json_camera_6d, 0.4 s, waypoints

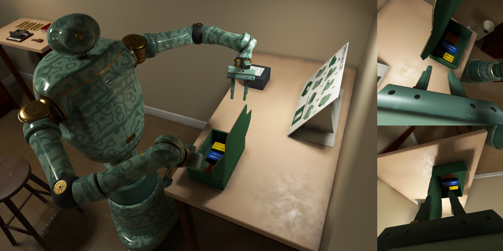R 35 127 957, 46 27 85, -85 -16 51, 40. L 206 -119 1176, -8 97 25, -97 -13 19, 40. Base. Camera 983, -12 -71 -69
{"right": {"position": [0.035, 0.127, 0.957], "rotation": [-0.272, 0.950, -0.154, -0.846, -0.159, 0.508], "gripper": 0.040}, "left": {"position": [0.206, -0.119, 1.176], "rotation": [-0.220, 0.228, -0.949, -0.972, -0.129, 0.194], "gripper": 0.040}, "base": [0.000, 0.000, 0.000]}

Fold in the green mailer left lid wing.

{"right": {"position": [0.065, 0.134, 0.947], "rotation": [-0.489, 0.865, 0.113, -0.697, -0.465, 0.546], "gripper": 0.040}, "left": {"position": [0.261, -0.099, 1.151], "rotation": [-0.485, 0.025, -0.874, -0.832, -0.321, 0.452], "gripper": 0.040}, "base": [0.000, 0.000, 0.000]}
